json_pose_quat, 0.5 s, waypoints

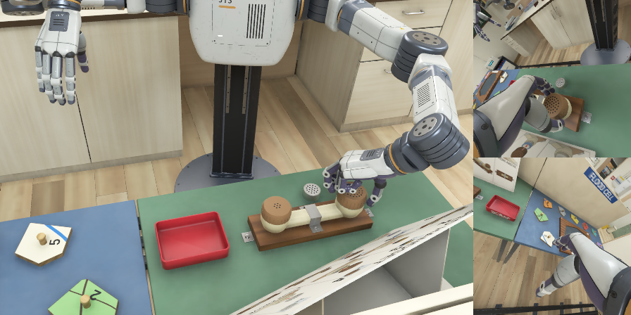R 486 -333 223, 0 0 -100, 100 0 0, 96, tips 15 -12 123, 21 106 124, 4 106 125, -13 107 122, -28 104 102. L 618 234 78, 0 -1 -100, 49 87 -1, 63, tips 15 -8 124, 23 -86 125, 6 -86 125, -10 -40 66, -21 -40 59. Camera 1240 -24 701, -75 2 -66, -1 100 5
{"right": {"position": [0.486, -0.333, 0.223], "rotation": [0.000, 0.707, 0.707, 0.000], "gripper": 0.096, "thumb": [0.015, -0.012, 0.123], "index": [0.021, 0.106, 0.124], "middle": [0.004, 0.106, 0.125], "ring": [-0.013, 0.107, 0.122], "little": [-0.028, 0.104, 0.102]}, "left": {"position": [0.618, 0.234, 0.078], "rotation": [0.001, -0.255, -0.967, 0.005], "gripper": 0.063, "thumb": [0.015, -0.008, 0.124], "index": [0.023, -0.086, 0.125], "middle": [0.006, -0.086, 0.125], "ring": [-0.010, -0.040, 0.066], "little": [-0.021, -0.040, 0.059]}}

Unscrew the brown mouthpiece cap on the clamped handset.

{"right": {"position": [0.486, -0.332, 0.224], "rotation": [0.000, 0.706, 0.708, 0.000]}, "left": {"position": [0.619, 0.234, 0.077], "rotation": [0.001, -0.256, -0.967, -0.001], "gripper": 0.051, "thumb": [0.015, -0.015, 0.124], "index": [0.023, -0.080, 0.125], "middle": [0.006, -0.080, 0.125], "ring": [-0.010, -0.040, 0.065], "little": [-0.022, -0.040, 0.058]}}
